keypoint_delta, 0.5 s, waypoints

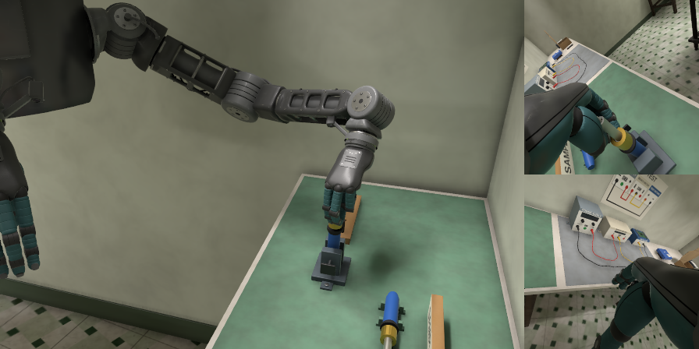R -308 346 527, 0 100 0, 53 0 -85, 96, tips 15 -12 123, 21 106 124, 4 106 125, -13 107 122. L 151 494 838, 0 100 -1, 49 1 87, 0, tips 6 -52 116, 22 -59 125, 7 -58 125, -10 -43 56. Base. Camera 633, 0 43 90, 100 0 0

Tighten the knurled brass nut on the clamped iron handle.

R499501502500500500500501500 L497504505511500498488500509t511489496i498516494m499513493r500500500 B500500500
